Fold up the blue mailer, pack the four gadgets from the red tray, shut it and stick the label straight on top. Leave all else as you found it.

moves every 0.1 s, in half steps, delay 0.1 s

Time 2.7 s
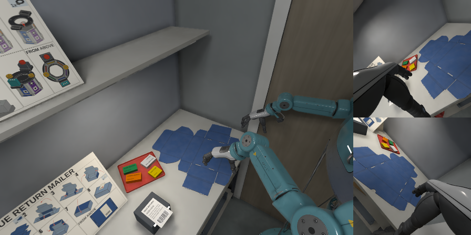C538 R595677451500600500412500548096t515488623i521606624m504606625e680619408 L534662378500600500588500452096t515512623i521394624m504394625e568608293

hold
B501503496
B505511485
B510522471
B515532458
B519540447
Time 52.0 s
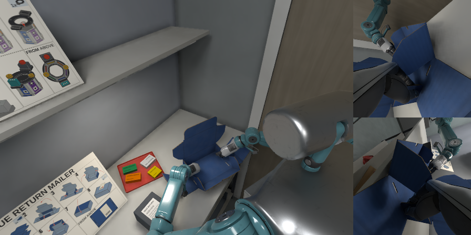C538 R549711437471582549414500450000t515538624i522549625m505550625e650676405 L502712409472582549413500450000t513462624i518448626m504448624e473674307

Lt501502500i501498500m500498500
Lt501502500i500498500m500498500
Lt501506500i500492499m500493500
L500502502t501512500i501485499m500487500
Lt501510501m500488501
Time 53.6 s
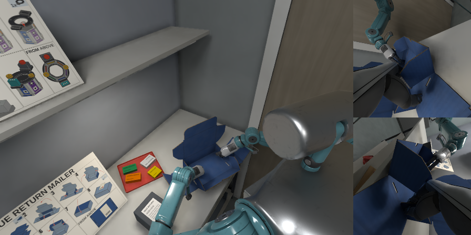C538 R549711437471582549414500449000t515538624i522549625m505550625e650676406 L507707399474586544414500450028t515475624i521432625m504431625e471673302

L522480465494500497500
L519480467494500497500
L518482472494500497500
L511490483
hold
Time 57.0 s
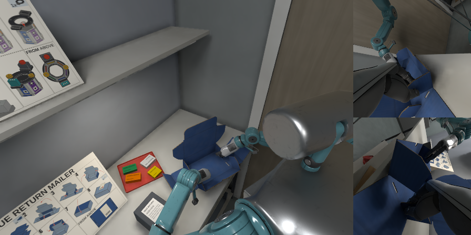C538 R549711437471582549414500449000t516538624i522549625m505550625e650676406 L513702390476588540414500450000t516461624i525449624m505448625e470672299

hold
hold
hold
hold
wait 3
L497502508495500495500
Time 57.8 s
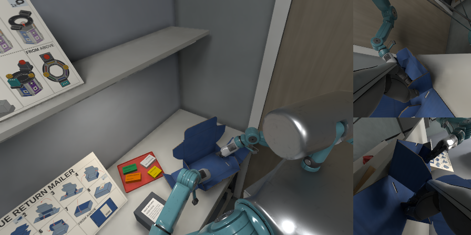C538 R549711437471582549414500449000t516538624i522549625m505550625e650676406 L513702390476589540414499450000t515461624i518449624m504449626e470672299

L491504519485500490500
L486508526476500486500
L484510528472500484500m500511493
L484514528470498483500
L486518528470498483500
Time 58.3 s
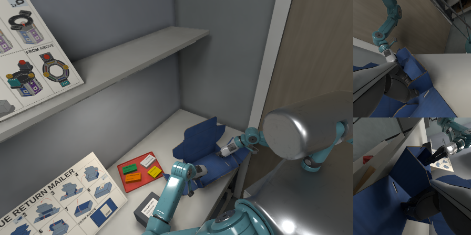C538 R549711437471582549414500450000t516538624i522549625m505550625e650676406 L510704394486596523413500450000t514461624i518449624m502449625e470670310

L486520526470500483500
Rt510529486 L486524524472500484500
R502514500504502499500 L486526522472500484500
R502516498514504502500 L489528521474500486500
R503518496521506505500 L494524513481498489500t503474488i502512495
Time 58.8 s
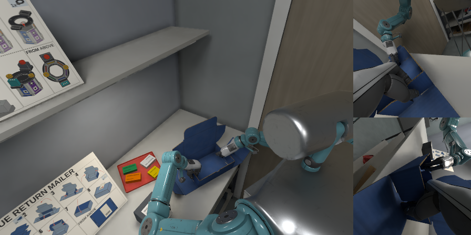C538 R549711437471581551413501450000t516538624i522549625m505550625e650676405 L508708399501600499413500450000t514461624i518449623m501449625e472668321

R503520494525506506500 L497514508
R503520494525506506500 L498510502
R503522496525508506500 L498510502500500502500
R503520496518506503500 Lt502473488i500511495
hold
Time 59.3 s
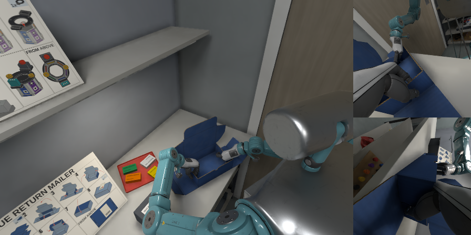C538 R550712437469563571410505456000t516537624i522549625m505550625e654683395 L507710400506599490413500450000t515461624i520449624m501449625e474668326

R502518500500502498500
hold
Lt501474488i499510495m504512493
Lt500475489i499510496
L500510500t500488496i500505498m502506497
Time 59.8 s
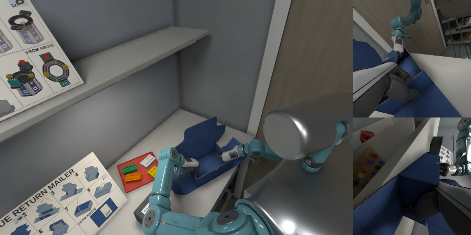C538 R550712437469562572410506457000t516537624i522549625m505550625e654683394 L507710400506599490413500450000t515461624i520449624m505448625e474668326

Lt500501500i501500500m497501500
Li500499500m497499500
Lt500501500i500498500m498498500
Lt500501500i500498500m499497500
Lt500503500i500497500m499497500
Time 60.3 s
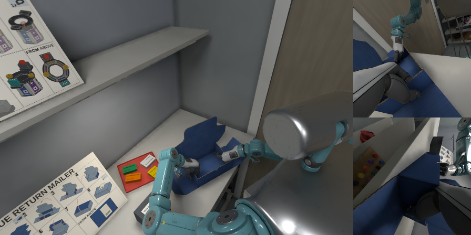C538 R550712436469562572410506457000t516537624i522549625m505550625e654683394 L507711400505599490414500450002t515464625i521447624m502446625e474668326

Lt500509500i500490501m500489500
Lt500513500i500484501m500485500
Lm502488500
Lt500506500m502492500
Lm502497500
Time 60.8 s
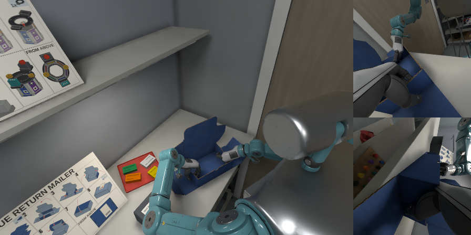C538 R550712436469561573410506457000t516537624i522549625m505550625e654683394 L507711400505599491414500450030t515476625i521431625m503431625e474668325

Li500499500
Lm501499500
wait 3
L500496500502500502500
L500488498508502503500
L500470498515502508500
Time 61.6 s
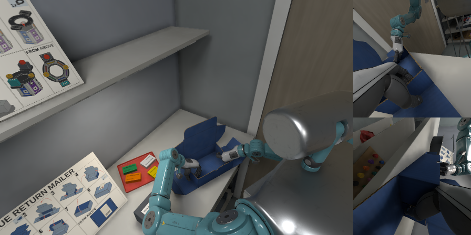C538 R550712436469562573410506457000t516537624i522549625m505550625e654683394 L507710400504600493413500450032t515477625i521430625m504429625e474668324

L500448500522502514500
L500432500528500516500
L498428498530500517500
L473442490528500512500
L438464480525502508500
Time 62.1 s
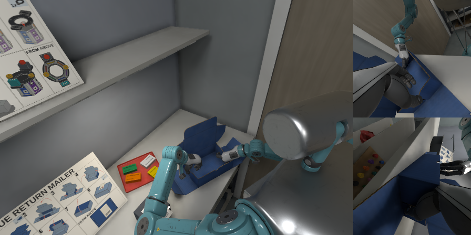C538 R550712436469561572410506457000t516537624i522549625m505550625e654683394 L505693400490598517413500450032t515477625i521430625m504429625e468664317

L411484470522502503500
Rt510530486i497483492m500491495 L402492465520504499500
L402508463517504495500
L409530460514504490500
L432548467512506486500
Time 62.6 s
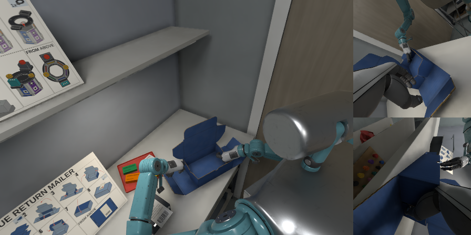C538 R550712436469562573410506457000t516537624i522549625m505550625e654683394 L481693391494594534412511454032t515477625i521430625m504429625e462661296

L463558480513508482500
L490556497511508481500
L509546507509508483500
L515530510506506489500
L509514505
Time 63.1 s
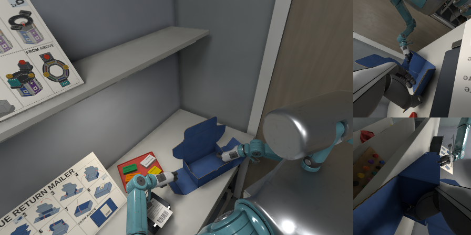C538 R550712436469562573410506457000t516537624i522549625m505550625e654683394 L478705390511590543412529462032t515477625i521430625m504429625e466667295

hold
hold
Lt500496500i500502500m500504500
Lt500494500i500504500m500505500
Lt500494500m500505500
Lt500495500i500504500m500505500
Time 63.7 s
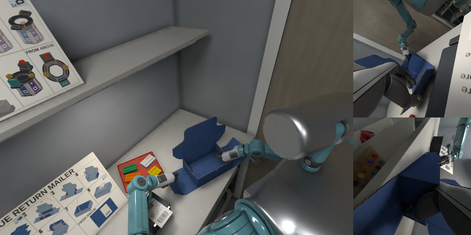C538 R550712436469562573410506457000t516537624i522549625m505550625e654683394 L479706390511590543412529462025t515473625i521433625m504433625e466667295

Lt500495500i500504500m500505500
Lt500495500i500504500m500505500
Lt500495500i500504500m500505500
Lt500495500i500504500m500505500
Lt500494500i500504500m500505500
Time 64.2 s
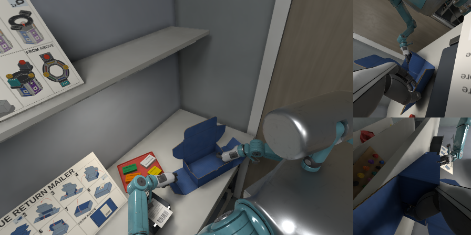C538 R550712436469562573410506457000t516537624i522549625m505550625e654683394 L479706390511590543412529462012t515466625i521438625m504440626e466667295

Lt500494499i500504500m500506499
Lt500494499i500504500m500506499
Lt500494500i500505500m500505500
Lt499500500i500503500m500501500
Lt501490496i500506497m500502498
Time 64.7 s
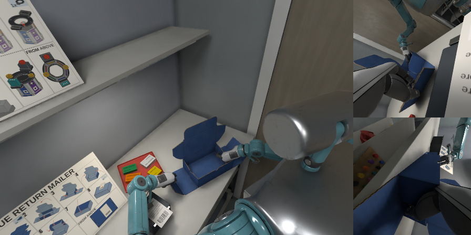C538 R550712436469562573410506457000t516537624i522549625m505550625e654683394 L479706390511590543412529462001t515461625i521443626m504447626e466667295

Lt502480490i499512494m500505496
Lt503473487i499516493m501508496
Lt503475488
Lm501508496
Lt502476489i498515493
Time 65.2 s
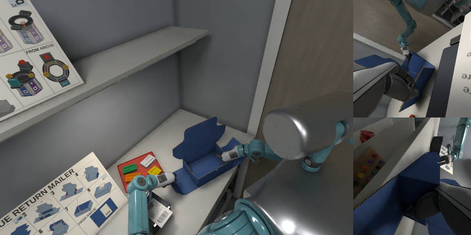C538 R550712436469562572410506457000t516537624i522549625m505550625e654683394 L479706390511590543412529462000t516459624i522445625m505447625e466667295

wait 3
L500498500500500502500
L507482505497498508500
R504518501 L517466509492494513500
L526454514489492517500
L533450519489492519500
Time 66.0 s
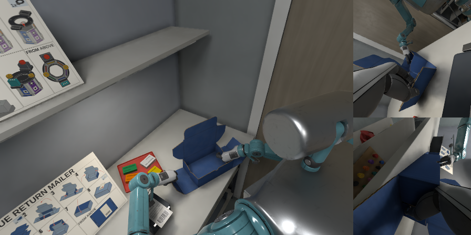C538 R550712436469561573410506457000t516537624i522549625m505550625e654683394 L481701391504592540412522459000t516459624i522445625m505447624e464664295

L539452522489494519500
L543456525489494519500
L546462527489492517500
Rt510531485i498484493m500492495 L552466530491492517500m500511494
L554474532491492517500
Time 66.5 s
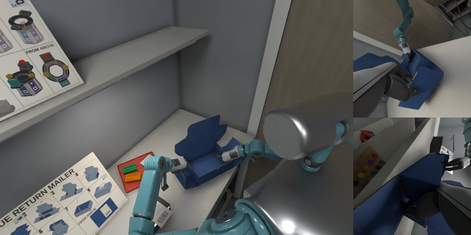C538 R550712437469561573410506457000t516537625i522549625m505549625e654683394 L491690397485594531413502451000t515457623i522446624m505444626e463661307

L556480533489492517500
L557488535489492517500t505478490m501514493
L557494535489492517500
L552500532490494515500
L542502527492494511500
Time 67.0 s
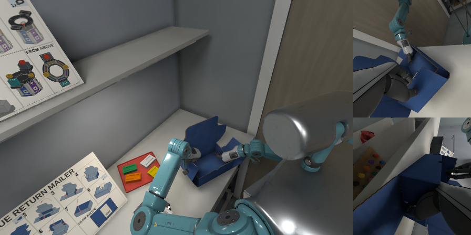C538 R550712436469562573410506457000t516537624i519549625m506549625e653683394 L505685405468593520418483446000t514457623i522446624m504443626e469660327

L524502516497496508500
Lt506478490i498512494m501516491
hold
hold
Lt508478490i498511495
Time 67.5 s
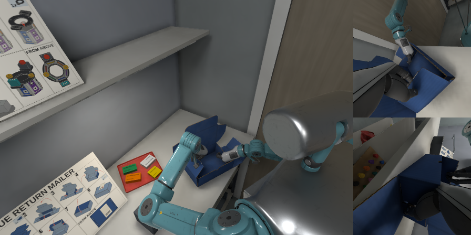C538 R550712436469562573410506457000t516537624i519549625m506549625e653683394 L509685407463591517420477445000t512458623i522447624m501443626e471660332

L500504502t506484494i499508497m504512494
R502514502502500500500t509531485i500485493 Lt502495498i500502499m502503498
R502512502504500501500 L498502502t500501500i501499500m500499500
R501512504506500503500 L490500498503502494500t500501500i500499500m498499500
R501510504506500503500 L483500495503504492500t500502500i500498500m499498500
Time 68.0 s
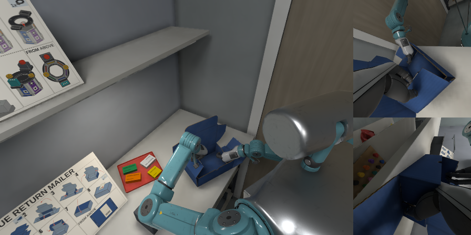C538 R549712437469560574410506457000t517537624i522550625m506550625e654683394 L509685407464592518419479445002t512460623i522445624m501441627e471660331

R501508504508500503500 L477500490503506490500t500502500i500498500
R501508506508500503500 L475498490505506491500t501507500i500493500m500493499
L472496488506506489500t502515500i500486501m501489499
Rt506530485i497484493m499491494 L468492485506506487500t503518500i500486501m502489499
L462484482508506485500t504517500i500491501m502494500
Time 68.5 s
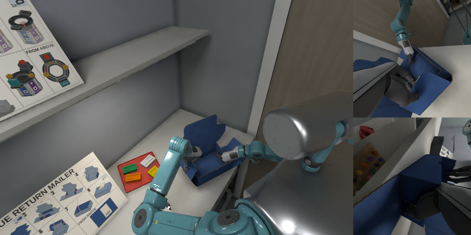C538 R549711437468558575410506457000t518538624i522550626m505550625e654683393 L502684404474594524415490449026t514473624i522433625m502431626e466660321

L459478480511508483500t502505500m502498499
Rt506529486i498482492m501492496 L453472479517510482500t500499500
L447476478521510483500t499496501i499500500m501500500
L441492479526510488500
L436510482531510493500
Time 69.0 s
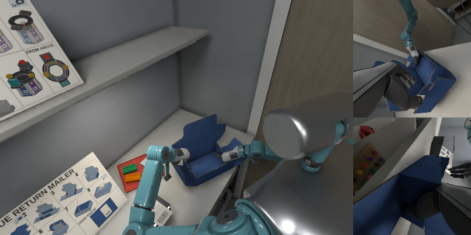C538 R549711437468557575410506457000t518538624i522551626m504550625e654683393 L489679399491591541410511457034t515478624i521430625m504429625e461659305

Rt504529486m500492495 L434520482533510495500t500499500
L438530484531510497500
L453552489523508497500
L469572491514506498500
L484570496
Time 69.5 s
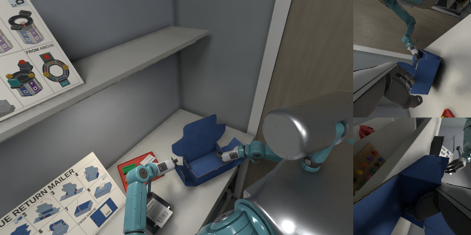C538 R549711437468557575410506457000t518538624i522551626m503549624e654684393 L476689396499578562408524468032t515477624i521430625m504429625e464664292

L494554499
L500530500500500502500
hold
Rt503529486m502493496
hold
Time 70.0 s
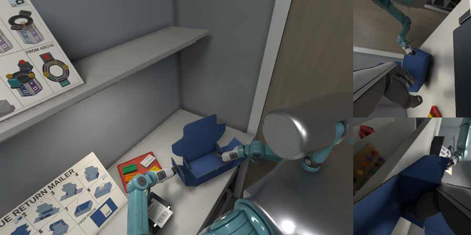C538 R549711437468557575410506457000t518538624i522551626m503550624e654684393 L475696395499578563408523469032t515477624i521430625m504429625e466667292

R501510504504500501500 L503502505
L511512518500502500500
L524516530500506500500
R503510505504500503500 L537504534
L548488532
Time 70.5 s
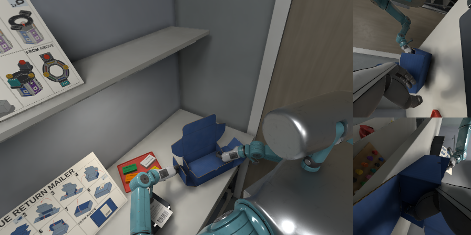C538 R549711437468557576410506457000t517539624i522551626m504550625e654684392 L480698400500578563407523471032t515477624i521430625m504430625e468669297

Rt502528486m501492495 L552476530
L556476529
L558480531
L560490531
L560502531
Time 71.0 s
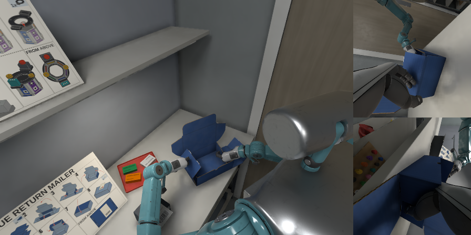C538 R549711437468557576410506458000t517539624i522551626m504550624e654684392 L495693408500578563407523471031t515477624i521432625m504430625e470671304

L554516529i501497501
L535532520502502498500i501496501
L516548513503504496500i501495501
L501554508505504495500
Rt501528487 L493554507505506495500
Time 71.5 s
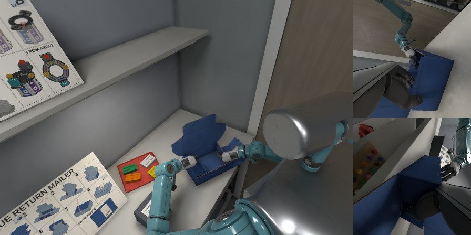C538 R549711437468557576410506458000t517539624i522551626m504550624e654684392 L503701413503576565407526474033t515477624i521428626m504430625e475676308

L489550506507506495500
L489540508509506495500
L491524505i500503500
L495508503i500504500
L498502502500500500500
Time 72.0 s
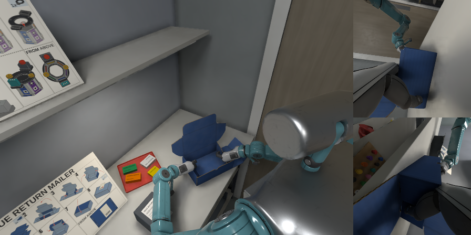C538 R549711437468557576410506458000t517538624i522551626m504550624e654684392 L502709415509573568407531479034t515477624i521426626m504430625e479679309

L498502502i500505499
Li500505499
Li500505499
Li500505499
Lt500497500i500503499m500504500
R499510504 Lt500495500i500502500m500505500
R499510504506500501500t500528487 Lt500495500i499501500m500505500
